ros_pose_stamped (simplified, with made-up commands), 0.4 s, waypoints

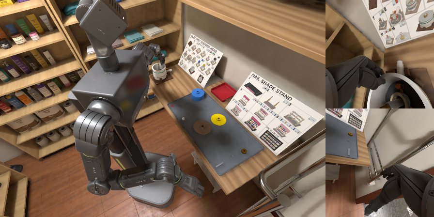R 380 -199 138, 0 0 -100, 100 0 0, 81, tips 13 -10 103, 18 89 104, 3 90 105, -11 90 102, -24 88 86. L -30 746 117, -5 -11 -99, -21 -97 12, 0, tips 12 -33 104, 20 -45 105, 5 -46 105, -9 -35 47, -18 -35 43. Base. Camera 399 -407 925, -26 60 -75, 96 27 -11
right_pose: {position: {x: 0.3799, y: -0.1988, z: 0.1381}, orientation: {x: 0.707, y: 0.707, z: 0.000, w: 0.001}}
right_gripper: {position: 0.0806}
right_thumb: {thumb_x: 0.0126, thumb_y: -0.0104, thumb_z: 0.1033}
right_index: {index_x: 0.0177, index_y: 0.0890, index_z: 0.1043}
right_middle: {middle_x: 0.0033, middle_y: 0.0896, middle_z: 0.1053}
right_ring: {ring_x: -0.0105, ring_y: 0.0899, ring_z: 0.1022}
right_little: {little_x: -0.0237, little_y: 0.0879, little_z: 0.0858}
left_pose: {position: {x: -0.0297, y: 0.7463, z: 0.1165}, orientation: {x: 0.992, y: -0.106, z: -0.017, w: 0.060}}
left_gripper: {position: 0.0000}
left_thumb: {thumb_x: 0.0122, thumb_y: -0.0332, thumb_z: 0.1038}
left_index: {index_x: 0.0199, index_y: -0.0451, index_z: 0.1051}
left_middle: {middle_x: 0.0048, middle_y: -0.0455, middle_z: 0.1051}
left_ring: {ring_x: -0.0088, ring_y: -0.0353, ring_z: 0.0470}
left_little: {little_x: -0.0182, little_y: -0.0347, little_z: 0.0432}
base: {forward: 0.0000, left: 0.0000, turn_left: 0.000}

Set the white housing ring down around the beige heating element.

right_pose: {position: {x: 0.3799, y: -0.1989, z: 0.1381}, orientation: {x: 0.707, y: 0.707, z: 0.000, w: 0.000}}
right_thumb: {thumb_x: 0.0125, thumb_y: -0.0103, thumb_z: 0.1033}
left_pose: {position: {x: -0.0303, y: 0.7486, z: 0.1118}, orientation: {x: 0.992, y: -0.110, z: -0.020, w: 0.056}}
left_thumb: {thumb_x: 0.0187, thumb_y: -0.0699, thumb_z: 0.0782}
left_index: {index_x: 0.0147, index_y: -0.0245, index_z: 0.0936}
left_middle: {middle_x: 0.0038, middle_y: -0.0257, middle_z: 0.0928}
left_ring: {ring_x: -0.0088, ring_y: -0.0364, ring_z: 0.0470}
left_little: {little_x: -0.0179, little_y: -0.0348, little_z: 0.0433}
base: {forward: 0.0000, left: 0.0001, turn_left: 0.000}
